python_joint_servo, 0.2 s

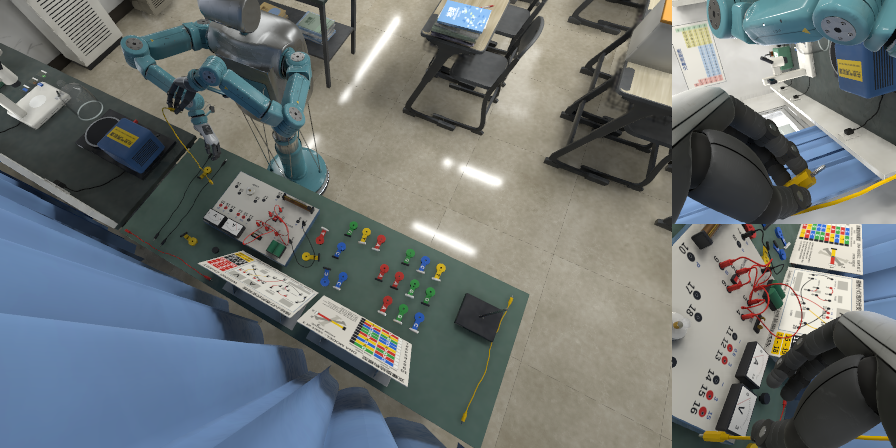R joints 113 22 -115 115 51 -43 34, 472 1 273, 43 -14 -89, 31 95 0, 28, tips 15 25 124, 24 68 125, 6 68 125. L joints 98 28 -48 101 89 -71 -54, 491 22 581, 77 -28 -57, 35 94 0, 8, tips 14 -34 124, 24 -56 126, 6 -58 125. Torso joints 379. Base. Camera 897 909 1378, -32 -22 -92, -47 88 -5
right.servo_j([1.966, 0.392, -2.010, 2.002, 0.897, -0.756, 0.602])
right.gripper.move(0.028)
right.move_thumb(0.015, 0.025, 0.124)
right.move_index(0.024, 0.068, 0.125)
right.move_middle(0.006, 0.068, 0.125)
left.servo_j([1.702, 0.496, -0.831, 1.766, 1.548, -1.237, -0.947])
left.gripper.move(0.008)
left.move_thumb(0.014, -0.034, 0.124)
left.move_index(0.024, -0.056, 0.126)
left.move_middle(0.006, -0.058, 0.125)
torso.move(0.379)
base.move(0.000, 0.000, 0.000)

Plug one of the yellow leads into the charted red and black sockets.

left.gripper.move(0.000)
left.move_thumb(0.016, -0.045, 0.121)
left.move_index(0.023, -0.050, 0.124)
left.move_middle(0.006, -0.054, 0.123)
